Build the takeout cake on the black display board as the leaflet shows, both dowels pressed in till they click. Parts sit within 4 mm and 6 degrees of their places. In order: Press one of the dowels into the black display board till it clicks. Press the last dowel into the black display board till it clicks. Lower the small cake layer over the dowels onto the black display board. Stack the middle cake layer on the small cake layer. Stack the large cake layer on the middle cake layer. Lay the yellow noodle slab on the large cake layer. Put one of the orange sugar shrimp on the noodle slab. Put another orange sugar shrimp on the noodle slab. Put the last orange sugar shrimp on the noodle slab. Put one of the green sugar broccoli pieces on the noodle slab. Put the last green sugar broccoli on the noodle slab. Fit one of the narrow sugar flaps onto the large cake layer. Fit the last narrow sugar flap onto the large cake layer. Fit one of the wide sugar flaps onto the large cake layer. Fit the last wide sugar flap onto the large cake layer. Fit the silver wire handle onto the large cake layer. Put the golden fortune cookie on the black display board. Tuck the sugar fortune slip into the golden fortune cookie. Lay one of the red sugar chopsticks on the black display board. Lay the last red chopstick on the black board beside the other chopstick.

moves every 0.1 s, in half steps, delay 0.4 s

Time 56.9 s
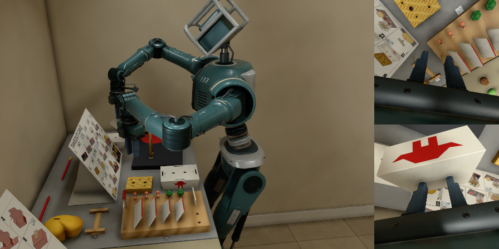C522 R420655643499600500556500417035e463580702 L449654550500600500572500431030e495605491

hold
hold
hold
R501496502502500499500
hold
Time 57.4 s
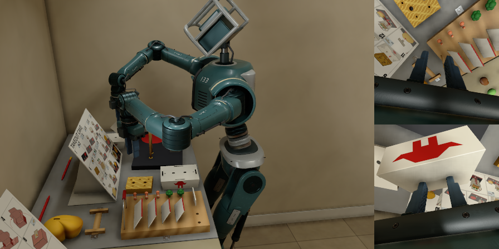C522 R421659643499600500556500417035e462582702 L449654550500600500572500431030e495605491

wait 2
B499500498
B498500491
B496500480
B494501469
B492501459
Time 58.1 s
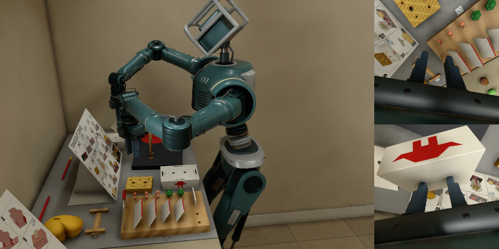C522 R421658643499600500556501417035e462582702 L449654550500600500572500431030e495605491

B491501450
B489501442
B487501435
B486501430
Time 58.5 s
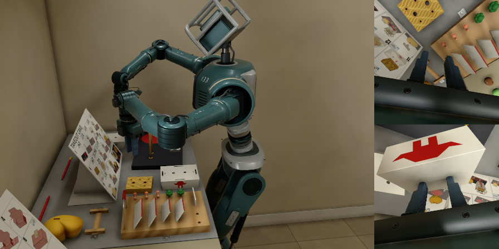C522 R424659650500600500551501414035e469582706 L448654556501600500568499427030e490605495

B486501425
B485501422
B485501422
B485502422
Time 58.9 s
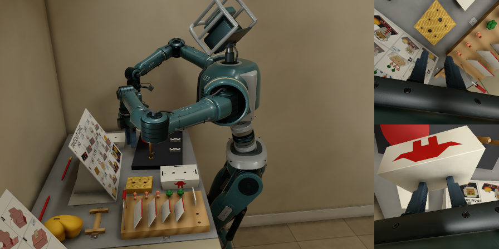C522 R438659671500600500536500407035e492582718 L445654574501600500555499416030e476605506

B485502423
B486502426
B487501431
B488501438
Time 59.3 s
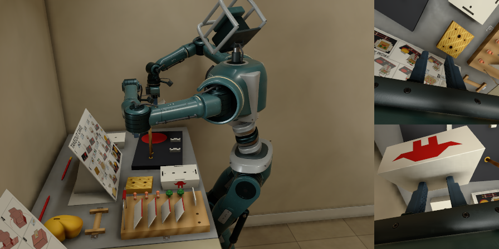C522 R461659695500600500513500401035e525582729 L445654599500600499534499406030e460605526

B490501445
B491501453
B493500462
B495500472
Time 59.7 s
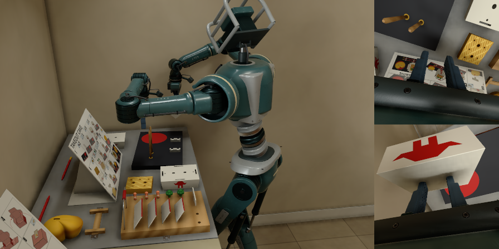C522 R488658712500600500490500400035e558582731 L452654622500600499512499401030e449605548

B497500483
B498500493
hold
hold
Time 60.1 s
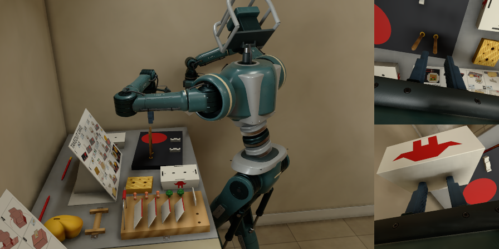C522 R508658720500600501476500403035e580582728 L459654637500600499497499400030e445605563

hold
hold
R487484490500500503500
R468472480499498506500
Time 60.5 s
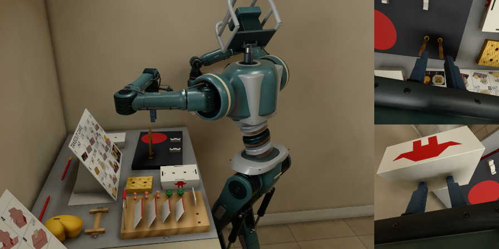C522 R512658721500600501473501404035e584582727 L460654639500600499494499400030e445605567

R443476472500496510500
R426492467501494517500
R422504466502492524500
R427512465500492528500
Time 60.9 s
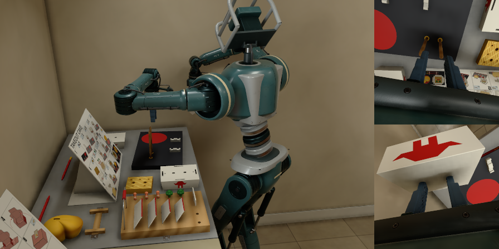C522 R510656720498600500473500404035e584582727 L460654640500600499494499400030e445605567

R432516465500490528500
R434520467502490527500e471514493
R434522467502490527500
R435526468503490529500
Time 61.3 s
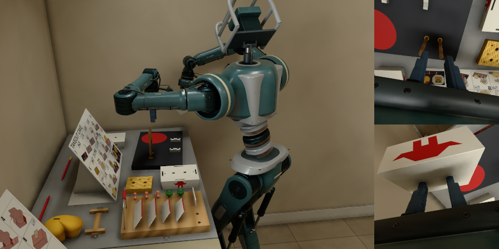C522 R495656713484599501478497403035e576582725 L460654639500600499494499400030e445605567

R438530469503490529500
R438532469505490527500
R438534469505490527500
R442536470505490527500
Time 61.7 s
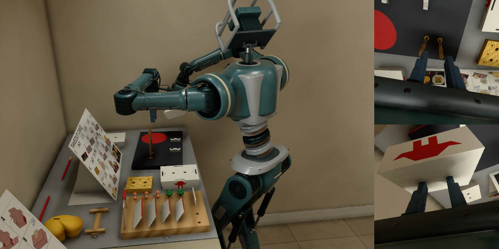C522 R480661705464593500486495401035e570586724 L460654639500600499494500400030e445605567

R443542469505490527500
R445546471506490526500
R449552472505490522500
R455554477503492516500e469562479
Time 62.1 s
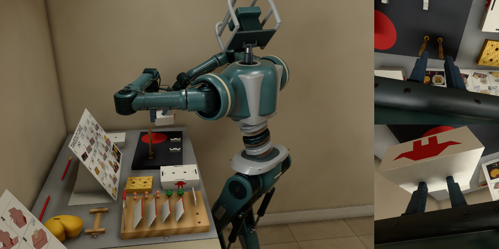C522 R466668699445584500495496400035e563593721 L460654639500600500494500400030e445605567

R469546484502496512500e476546481
R484534493e487532487
R495516497
R500504500
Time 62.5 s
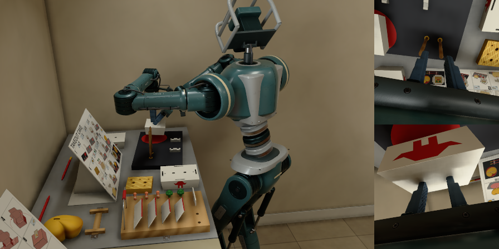C522 R454680692432573498502500400035e555605718 L460654639500600500494500400030e445605567

hold
hold
hold
R504500507
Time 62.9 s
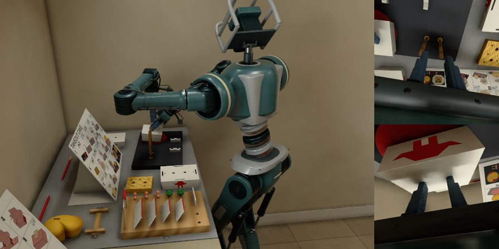C522 R450686691429571498503500400035e552612715 L460654640500600499494500400030e445605567

R504502515500502503500
R506504516
R506504513500502500500
R504506507500502500500
R500510503500502500505
R500508500
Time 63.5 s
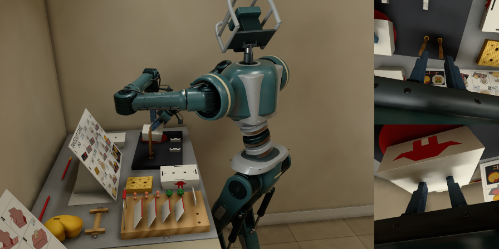C522 R451686692429570498503500400035e553613715 L460654639500600500494500400030e445605567

hold
hold
hold
R500492500
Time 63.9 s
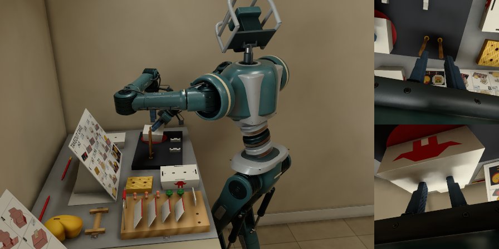C522 R452688694429570499502500400038e554614716 L460654639500600500494500400030e445605567

R500486500
R500488500
hold
hold
hold
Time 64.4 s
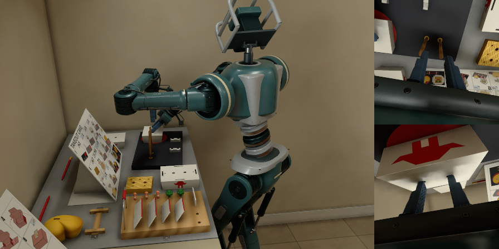C522 R452688694429570499501500400040e554614716 L460654639500600500494500400030e445605567

R500480500500500500526 L492494512500490500536
R501462502496502498500e502468506 L482488525502476499500
R506462508481516493500e502466506 L478492533502456499500
R510472512466532487500e508470506 L478502536502442496500
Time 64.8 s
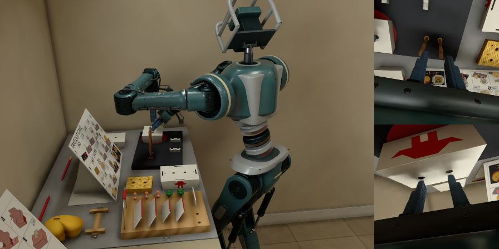C522 R452686694429570499501500400040e554613716 L460654639500600500494500400030e445605567

R510484515459540485500 L478508533502434496500
R510494515455544483500 L482510528502432496500
R511500514456546482500 L485508526502432496500
R511500514458546480500 L486508524501432494500
